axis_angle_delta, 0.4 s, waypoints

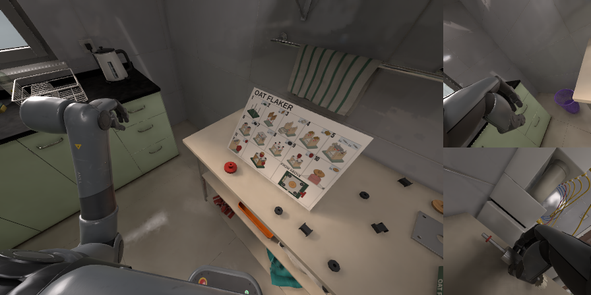R 251 -834 43, -17 -20 -96, -60 -76 27, 23, tips 16 27 123, 25 67 124, 6 67 124, -13 41 58. L 499 420 226, 32 10 -94, -91 -24 -34, 14, tips 16 -31 123, 25 -62 124, 6 -62 124, -13 -40 66. Base. Camera 130 10 559, 68 11 -73, 16 -99 0

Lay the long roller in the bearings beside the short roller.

right position: 0.0 0.0 8.0; rotation: -0.69 0.54 -0.47 0.1; gripper: 1.0; thumb: 0.5 3.6 -1.6; index: -0.2 -2.0 -0.7; middle: 0.0 -1.8 -0.8; ring: 0.0 0.0 0.0
left position: 0.0 0.2 -0.1; rotation: -0.78 -0.62 -0.02 0.1; gripper: 1.4; thumb: 0.0 0.1 0.0; index: 0.0 0.0 0.0; middle: 0.0 0.0 0.0; ring: 0.0 0.0 0.0
base: 0.0 0.0 0.0
